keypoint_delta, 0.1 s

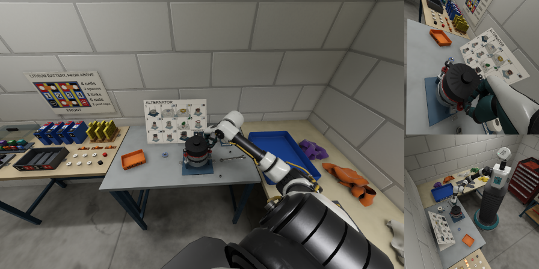R 42 551 543, 1 100 0, -72 1 70, 1, tips 15 35 124, 16 57 126, 6 44 67, -10 40 59, -21 40 54. Base. Head -37 41. Camera 733, 0 66 75, 100 0 0

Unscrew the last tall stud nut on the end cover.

R501500500497499509497499491t501514495i503485494m500500498r500501498l500500498 B500500500
